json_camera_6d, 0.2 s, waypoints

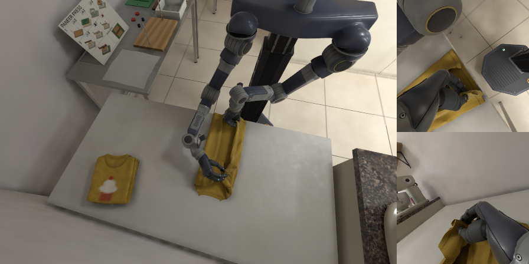R 127 198 865, 91 36 20, -16 75 -64, 1, tips 16 42 123, 21 58 125, 4 57 124, -13 54 122, -27 56 109. L 223 -67 1028, 60 48 64, 76 -12 -63, 0, tips 16 -43 123, 21 -56 125, 4 -56 124, -12 -51 121, -28 -53 109. Base. Camera 943, -3 -44 -90
{"right": {"position": [0.127, 0.198, 0.865], "rotation": [0.382, -0.553, -0.741, -0.158, 0.751, -0.642], "gripper": 0.001, "thumb": [0.016, 0.042, 0.123], "index": [0.021, 0.058, 0.125], "middle": [0.004, 0.057, 0.124], "ring": [-0.013, 0.054, 0.122], "little": [-0.027, 0.056, 0.109]}, "left": {"position": [0.223, -0.067, 1.028], "rotation": [0.234, -0.867, 0.440, 0.765, -0.115, -0.634], "gripper": 0.000, "thumb": [0.016, -0.043, 0.123], "index": [0.021, -0.056, 0.125], "middle": [0.004, -0.056, 0.124], "ring": [-0.012, -0.051, 0.121], "little": [-0.028, -0.053, 0.109]}, "base": [0.000, 0.000, 0.000]}

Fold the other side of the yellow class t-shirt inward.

{"right": {"position": [0.090, 0.188, 0.874], "rotation": [0.350, -0.510, -0.786, -0.181, 0.786, -0.591], "gripper": 0.000, "thumb": [0.017, 0.050, 0.120], "index": [0.020, 0.052, 0.123], "middle": [0.004, 0.056, 0.124], "ring": [-0.013, 0.054, 0.122], "little": [-0.028, 0.056, 0.109]}, "left": {"position": [0.210, -0.068, 1.036], "rotation": [0.234, -0.867, 0.439, 0.724, -0.146, -0.674], "gripper": 0.000, "thumb": [0.016, -0.050, 0.120], "index": [0.021, -0.050, 0.123], "middle": [0.004, -0.054, 0.124], "ring": [-0.012, -0.052, 0.122], "little": [-0.028, -0.053, 0.109]}, "base": [0.000, 0.001, 0.000]}
